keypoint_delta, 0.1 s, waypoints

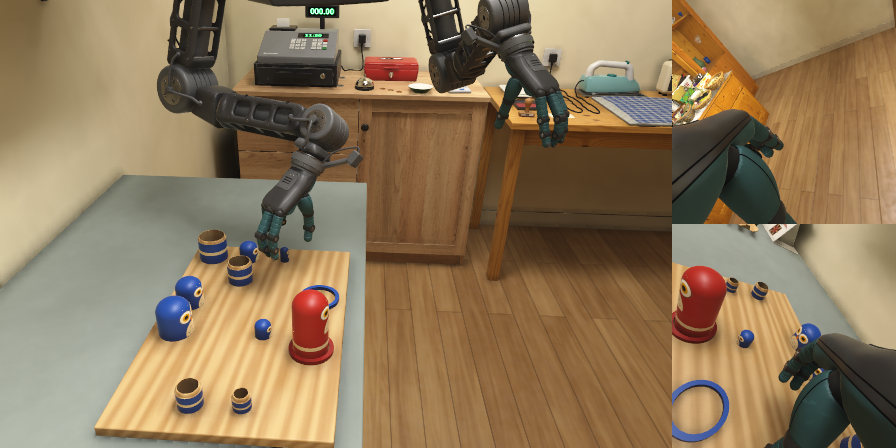R -80 494 861, 1 100 1, -72 1 -70, 71, tips 16 4 124, 24 90 125, 6 90 126, -10 40 66. L 350 301 949, 0 100 0, -52 0 85, 96, tips 15 12 123, 21 -106 124, 4 -106 125, -13 -107 122. Base. Camera 1405, 1 47 89, 100 -1 0

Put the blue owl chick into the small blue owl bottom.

R489517549502500503495500497t500499500i500500500m500501500r500500500 L500500500500500500500500500 B500500500
